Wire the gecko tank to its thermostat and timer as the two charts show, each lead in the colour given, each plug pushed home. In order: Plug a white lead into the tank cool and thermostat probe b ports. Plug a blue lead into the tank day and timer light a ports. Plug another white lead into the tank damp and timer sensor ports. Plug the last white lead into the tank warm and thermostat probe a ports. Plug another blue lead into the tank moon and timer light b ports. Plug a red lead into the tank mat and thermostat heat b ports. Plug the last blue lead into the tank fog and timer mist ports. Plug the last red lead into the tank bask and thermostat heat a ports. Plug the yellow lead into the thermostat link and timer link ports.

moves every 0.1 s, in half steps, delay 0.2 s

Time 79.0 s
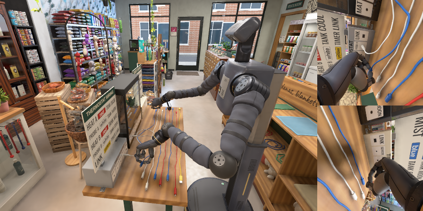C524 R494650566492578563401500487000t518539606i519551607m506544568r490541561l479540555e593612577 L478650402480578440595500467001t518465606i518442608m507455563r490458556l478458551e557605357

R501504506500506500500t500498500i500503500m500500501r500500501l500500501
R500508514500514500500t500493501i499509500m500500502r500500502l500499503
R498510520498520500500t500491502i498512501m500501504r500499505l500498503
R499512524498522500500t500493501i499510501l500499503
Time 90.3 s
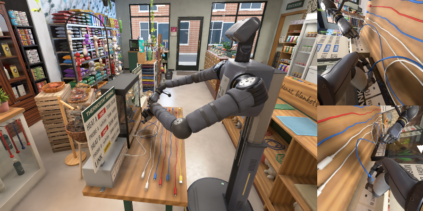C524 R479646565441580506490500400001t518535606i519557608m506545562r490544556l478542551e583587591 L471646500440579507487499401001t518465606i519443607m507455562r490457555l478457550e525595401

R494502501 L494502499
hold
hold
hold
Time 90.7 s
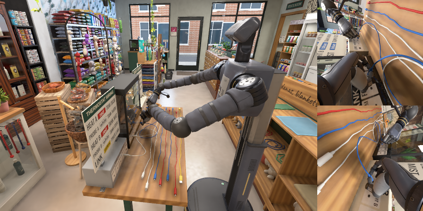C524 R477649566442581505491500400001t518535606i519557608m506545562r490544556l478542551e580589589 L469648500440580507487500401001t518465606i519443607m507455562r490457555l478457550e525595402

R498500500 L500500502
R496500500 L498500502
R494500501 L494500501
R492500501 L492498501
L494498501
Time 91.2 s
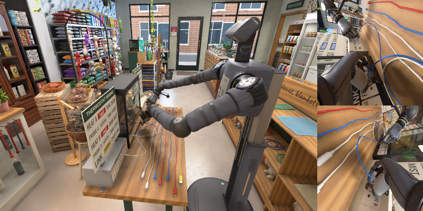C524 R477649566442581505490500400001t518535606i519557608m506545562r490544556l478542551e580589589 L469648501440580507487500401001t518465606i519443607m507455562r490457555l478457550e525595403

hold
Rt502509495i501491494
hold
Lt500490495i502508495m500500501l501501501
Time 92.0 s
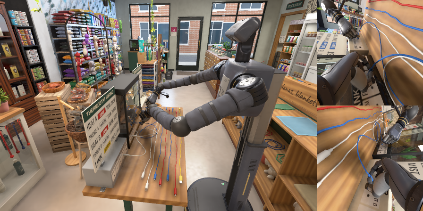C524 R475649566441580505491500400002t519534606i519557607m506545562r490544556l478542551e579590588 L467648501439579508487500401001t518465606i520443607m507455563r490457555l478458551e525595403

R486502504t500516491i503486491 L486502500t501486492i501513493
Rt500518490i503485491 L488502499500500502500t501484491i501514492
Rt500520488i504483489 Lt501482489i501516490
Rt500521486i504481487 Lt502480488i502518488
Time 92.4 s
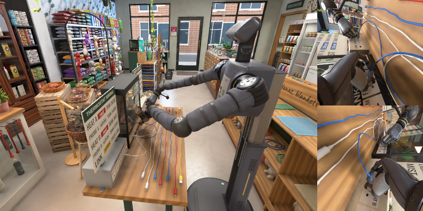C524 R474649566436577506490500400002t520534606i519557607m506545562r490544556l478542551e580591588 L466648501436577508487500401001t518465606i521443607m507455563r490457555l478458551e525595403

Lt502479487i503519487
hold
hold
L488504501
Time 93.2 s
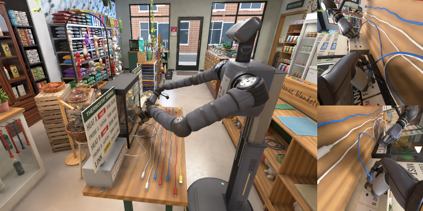C524 R474649566436577506490500400001t520535606i519557607m506545562r490544556l478542551e580591588 L466648501436576508487500401001t518465606i519443607m507455563r490457555l478458551e525595404

R496500500t500512493i502488493 L492502499t501488493i502511493
R500500500t500501500i500499500 L498500498t500499500i500501500
R502502498t500498500i499501500 L500502498500502500500t500501500i500499500
R502502498t500497501i498503500 L504502502t500503501i498497500
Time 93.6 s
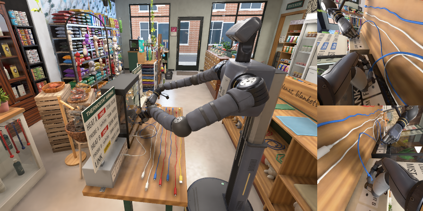C524 R474648566436576507490500401001t520535606i521557608m506545562r490544556l478542551e581591588 L466648501436576508487500401001t519465606i522443607m507455563r490457555l478458551e525595403

R502502500500500502500t500496501i499504499 L506504499500498502500t500504502i499496500
R504504500500502504500t500497500 L508506499500496504500t500503501i499497500
R504504502500502504500t499499499i499503500m500499504r500498503l500499503 L506504499t500502499
R504504502t498500499m500499506r500499503 L506502499t500500499i499499500m500501504r500502504l500501503
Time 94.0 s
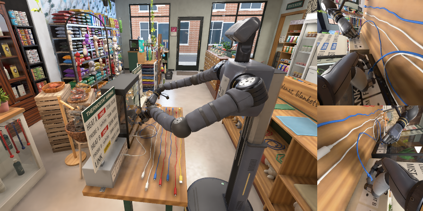C524 R474649566435576507490500401005t520532607i519559608m506545562r490544556l478542551e581591588 L466648501435576508487500401005t519467607i520441607m507455563r490457555l478458551e526596403

Rr500499505l501498506e502494504 Lt499500499i499499500m500502507r500501503
Rm500500506r501497504l501499504 Li499499500m500502507r500502507l501502506
Rt499500500m500500506r501497504l500500503 Lm500501507r500501504
Rm500499505r500498503l500500502 L500500500l500500503
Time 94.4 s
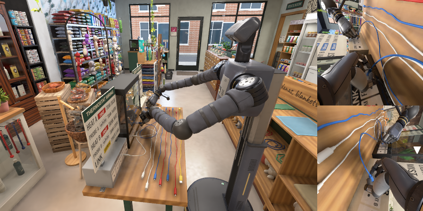C524 R475650566434575507489500401007t519531606i518562607m506544567r490542559l478540554e582591589 L467649501434575508488500401006t518469607i519438608m507456566r490458558l478459553e527598402

Rt499504500i500496500m500499503r500500504l501499503 Lt500496500i500504500m500500504r500501504l500500503
Rt500505500 Lt500495500i500505500
Ri501495500
Ri501495500 Lt500501500i501505500
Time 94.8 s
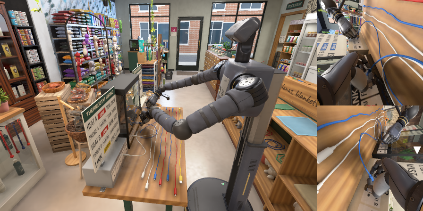C524 R475650566434575507489500401006t518532606i518562608m506543573r490540564l478540558e582591589 L467649501434575508488500401005t518468606i518438608m507457573r490459563l478460557e527598402

Rt500501498i501496498 Lt500495496i501507496m500499499r500499499l500500499
Rt501510494i502489493m500500498r500500498l500500498 Lt502486492i503514491m500500497r500500497l500500497
Rt502518488i503484488m500500497r500500497l500500497 Lt503479486i504518486l501500497
Rt503520487i504482487m500500497l501500497 Lt503480488m500500497r500500497
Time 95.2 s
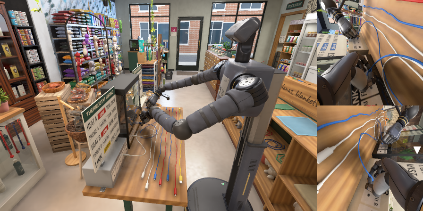C524 R475650566434575507489500401001t518535607i519558608m506543574r490540566l479539560e582591589 L467649501434575508488500401001t518466606i519443608m507457574r490460565l478461559e527598402

Rt503521487i504480487m500500497r500500497l501500497 Lt503478487i505520486m500500497r500500497l501499498
Rm500500497r500500497 Li504520486m500500497l501499498
Ri504480486m500500497l500500498 Lm500500497r500500497l500500498
R498498500t503521486m500500497r500500497l500500498 L498498498m500500497l500500498
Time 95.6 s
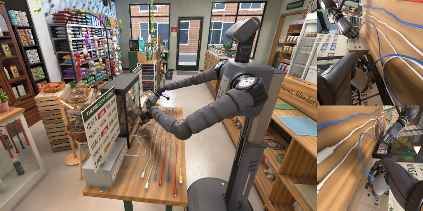C524 R475650566434575507489500401000t518535606i519558608m507543571r491540563l479539557e582591589 L467649501434575508488500401000t518465606i519443608m507457570r490460562l479460556e527598402

R496496500 L496496498m500500497r500499497l500500498
R492496501m500500497r500500497l500501498 L492498499
R490498501 L488500499m500500497l500499498
R488498503 L486500500
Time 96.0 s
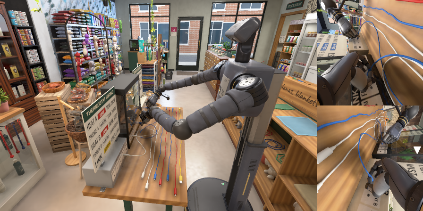C524 R475649566434575507489500401000t518535606i519557608m507543567r491540560l479539554e582591589 L467649501434575508488500401000t518464606i519442608m507457567r490460559l479460553e527598402

Rm500501498r499501499l500501499 Li504521485m500499498r499499499
R488498503 L486500498500498502500
hold
Rm500501499r500502499l500501499 Lm500499499r500499499l500499499
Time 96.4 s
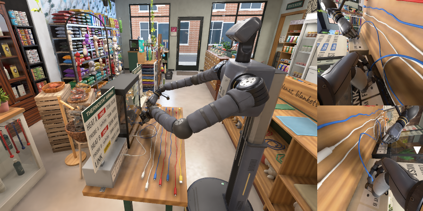C524 R475649566434575507489500401000t519535606i519557608m507544564r490540557l479540552e581591589 L467649501434575508488500401000t519464606i519442608m507456564r490459557l478459551e527598403

hold
hold
R489498505
R487498506r500501499 L483500496
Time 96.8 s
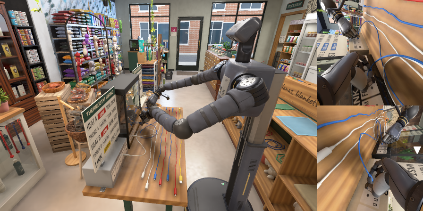C524 R475649566434575507489500401001t519535606i519557608m507545563r490542556l478542551e581591589 L467649501434575508488500401001t519464606i519442608m507455563r490458556l478458551e527598403

R483498506 L479502494
R479498506500502502500 L475502495
R477498507 L473502495
R475500509500502504500 L471504495500500504500
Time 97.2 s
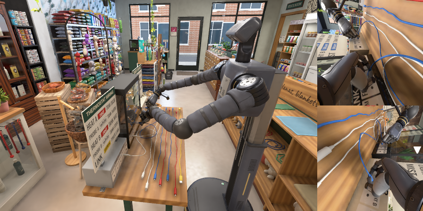C524 R474649566434575507489500401001t520535606i519557608m507545563r490543556l478542551e581591588 L467649501434575508488500401001t519464606i519442608m507455563r490458556l478458551e526597403

R475500509501502510500 L473504495501498508500
R479500508501502512500 L475504495501498510500t499480488i504521485r500499500
L481502494
R487498508500502504500 L481502494500498504500
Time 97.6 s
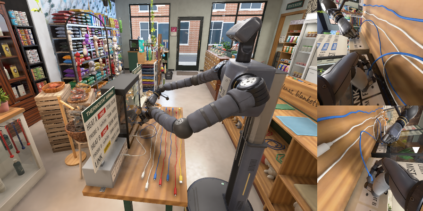C524 R473649566431572507489500401001t521536606i519557607m507545563r490543556l478542551e581593588 L465649501431572509488500401000t521464606i519442608m507455563r490458556l478458551e527599403

hold
hold
R492498503t499516491i503484490 L489500495t499485491i503517489
R500500500500500500500t499506497i501494497 L498500498498500500500t500495498i501506497
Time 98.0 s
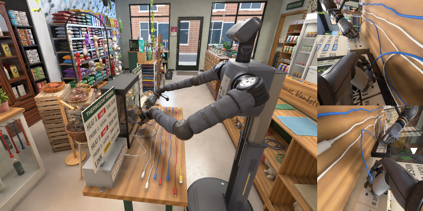C524 R473649566430571507490500401001t521536606i519557608m507545563r490543556l478542551e581593588 L465649501430571509487500401000t520464606i519442608m507455563r490457556l478458551e528599403

R500498500t500499500i500501500 L500500498t500501500i500499500
R502496498t500498500i500502500 L500496498500500500500t500502500i500498500e496492496
R508488497t501496502i500503500 L506488497t501504502i500497500
R516478496500500498500t500497500i500503500 L516478498500500498500t500504501i499497500
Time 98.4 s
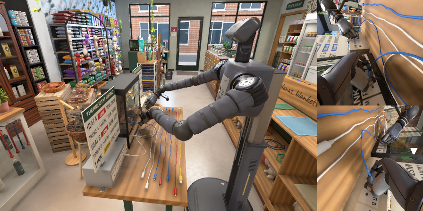C524 R473649566430571507490500401001t521535606i519558608m507545563r490543556l478542551e582593588 L465649501430571509487499401001t520464606i519442608m507455563r490457556l478458551e528599402

R534466496499500494500i500504500m500500501r500500501 L536466494499500492500t500503500i500496500m500500501r500501501l500500501
R550460496499502488500t498499499i499503500m500499505r500497503l501498503 L549460486499498488500t498501499i499497499m500501505r500502503l500502504
R551470502499514488500t497500500m500498507r500498506l501498506 L546470461499486490500i500499499m500501506r500503504l501503504
R541484507497526490500m500498508r500499504l500499504 L533484434499472492500t498500500m500500506r500501506l501501503
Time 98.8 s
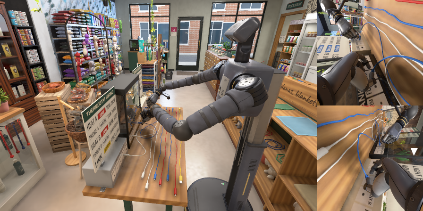C524 R477644565431572507490500401007t521531606i519561608m507545563r490543556l478542551e586589591 L469644500432573508487499401007t520468607i518438609m507455563r490457556l478458551e527598399

R531494509497532494500m500500506r500500503l500499502e531458521 L517494422501466494500m500500506r500501504l501502503
R519498510500534496500t499500500m500500504r500500502l500500502 L507498421502464496500t499501500m500500505l501502503
R515500512500536498500m500501503 L503500421500464498500m499501504r500500502
R515502512498536498500r500500502l500500502 L503502421498464498500r500500502l500500502
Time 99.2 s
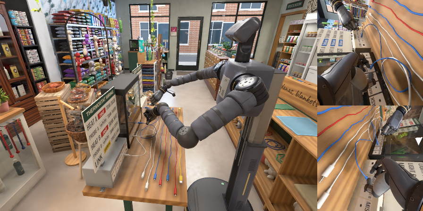C524 R487640567439577517473500404007t518531606i518563608m507543571r490541561l478540556e594580597 L477640488436577497504500400007t518469606i518437608m507456570r490460562l479460555e531601389

R515500512498534498500r500500502l500500502 L503502421500464498500r500500502
R513502513500534498500 L501502421500464500500r500500502
R512502513500536500500r500500502 L501504421498464500500l500499501
R510502513500536500500 L499504422498466500500e520504468
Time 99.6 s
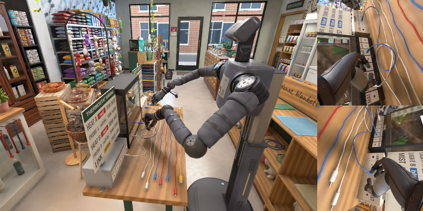C524 R490641570446578532448500414007t518531606i518563608m507544574r490540564l478539558e598575599 L478640469441578481531500405007t518469606i518437608m506457574r490460564l479462558e538605380

R510504513500536500500 L499504422500466500500r500500501e519500468
R510504513500536500500 L499504422500464500500
R510502513500536500500 L499504422500464500500
R510504515500536500500 L499504422498464500500
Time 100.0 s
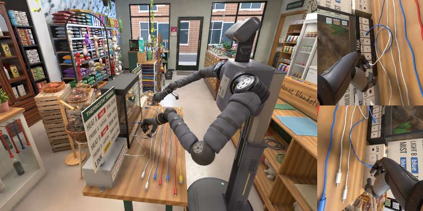C524 R493641574457578545427500431007t518531606i518563608m507544574r490540565l478539559e600579598 L479641451448578466555500417007t518469606i518437608m506457574r490460566l478461559e544606372

R510506515500534500500 L497506422498464500500
R510506515500534502500 L497506422500466500500
R510506513500536502500 L499506420500466500500
R510508513502536500500 L499508422498464500500
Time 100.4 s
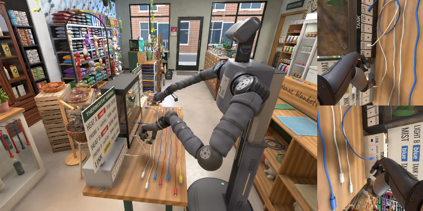C524 R496642577471579554412500453007t518531606i518563608m507544574r490540565l478539559e601584597 L479642433459578453576500435007t518469606i518437608m506457574r490460566l478461559e549607366

R508510513502534498500 L499512422498464500500e512494481
R510514515500534498500 L497514420500464500500
R510518517500534500500 L497518420500464500500
R510522517500534500500 L499522420500466498500
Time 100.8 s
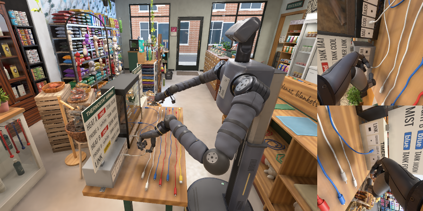C524 R499644581486578560402500478007t518531606i518563608m507544574r490540565l478539559e599590594 L479644415473578443591501458007t518469606i518437608m506457574r490460566l478461559e553607361

R510526515502530500500e482524482 L500526430500472500500
R508530513502524500500 L500530446498478500500
R503528510500514500500 L498526466498486500500
R503522506500506498500 L498520484500494500500
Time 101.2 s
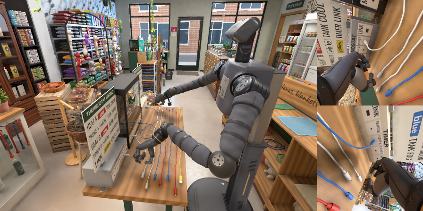C524 R501649584502579562400499503007t518531606i518563608m507544574r490540565l478539559e596596590 L479649398488579439598500482007t518469606i518437608m506457574r490460566l478461559e557606357

R502512504 L499510494
R500506502 L500504498
hold
hold
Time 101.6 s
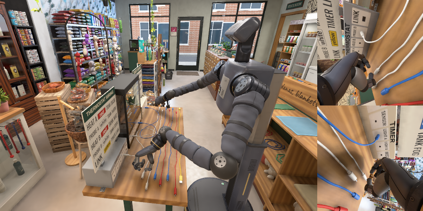C524 R502654586507578562401500511007t518531606i518563608m507544574r490540565l478539559e594599588 L479653393493578438599500488007t518469606i518437608m506457574r490460566l478461559e558607357

hold
R500506500500504502500 L502506502500502500500
R502512498500506502500 L506514503500506500500
R502518498500506500500 L506520501500506500500
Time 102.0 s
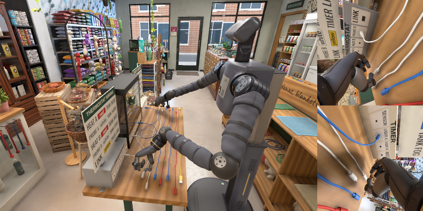C524 R502654586507578562401500511007t518531606i518563608m507544574r490540565l478539559e594599588 L479654393492578438599500488007t518469606i518437608m506457574r490460566l478461559e558607357

R500520498500506500500 L504522502500506500500
R500520498500504500500 L502520502500506500500
R500516500500504500500 L502516502
R500512502500502500500 L502512502
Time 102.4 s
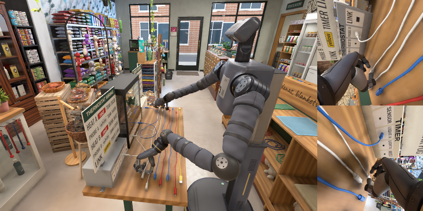C524 R502658586509578561401499515007t518531606i518563608m507544574r490540565l478539559e593602586 L480658393490578438599500483007t518469606i518437608m506457574r490460566l478461559e560608357

R500508500 L502508502
L500506500i499500500
L500506500
Rt500499501 Li499500501
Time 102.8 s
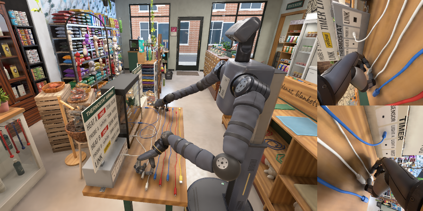C524 R502660586510578561401499517007t518531606i518563608m507544574r490540565l478539559e593603585 L480660393489578439598501483007t517469606i518437607m506457574r490460566l478461559e560608357

Ri500499500
Rt500503501i500496500 Lt500496501i500503501
Rt500504500i500495500 Li500504501
Lt500496500i500505500
R500504502i501495500 Lt501497500i501505500
Rt500502500 Li501505500
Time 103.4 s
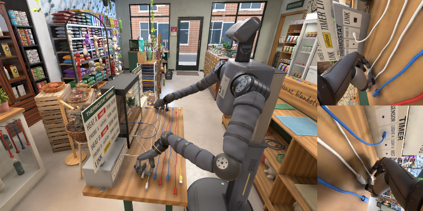C524 R502660586510578561401499517003t517534606i518560608m507544574r490540565l478539559e593603585 L480660394488578439598501483003t517466607i518438608m506457574r490460566l478461559e560608357

Rt500497500i500500501 Li501505500
Rt501505497i501494497m500500498r500500499l501500499 Lt500500498i500503498
Rt502513492i502487492m500500497r500500497l501500497 Lt501492494i502510494m500500498r500500497l501500498
Rt503519489i504482488 Lt502484489i503516489m501500497
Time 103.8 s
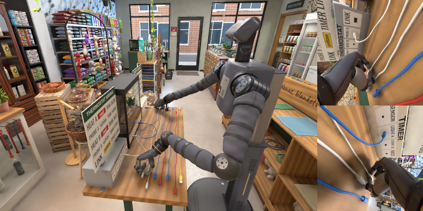C524 R502660586509578561401499517002t517534606i518559608m507544574r490540565l478539559e593603585 L480660394488578439598501483001t517465607i518441608m506457574r490460566l478461559e560608357

R502506498m500500497r500500497 Lt503482489i504517489r500500497l501500497
Rt502518489i500482488m500500497r500500497l500500498 Lt502481489i503518489m500500497r500500497
Rt503519489m500500497l500500498 Lm500500497r500500497l501500498
R500504502m500500497r500500497l500501498 Lt503481489m500500497r500500497l500500498
